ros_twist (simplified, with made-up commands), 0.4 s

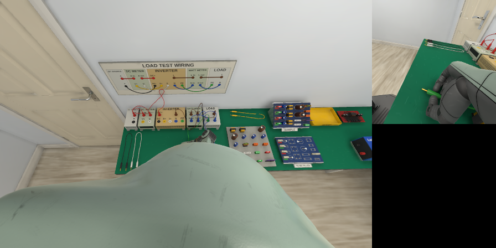R 353 97 -2, -40 -1 -91, -1 100 -1, 4, tips 23 40 128, 24 73 130, 8 52 89, -14 48 80. Base. Head 15 61. Camera 93 17 1001, 46 12 -88, 26 -97 0

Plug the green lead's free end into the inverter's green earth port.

twist: {linear: {x: 0.000, y: 0.000, z: 0.000}, angular: {x: 0.00, y: 0.00, z: 0.00}}
gripper: {position: 0.000}
thumb: {thumb_x: 0.000, thumb_y: 0.011, thumb_z: -0.005}
index: {index_x: 0.002, index_y: -0.012, index_z: -0.004}
middle: {middle_x: 0.000, middle_y: 0.000, middle_z: 0.000}
ring: {ring_x: 0.000, ring_y: 0.000, ring_z: 0.000}
cmd_vel: {linear: {x: 0.000, y: 0.000}, angular: {z: 0.000}}
head: {pan: 0.00, tilt: 0.00}
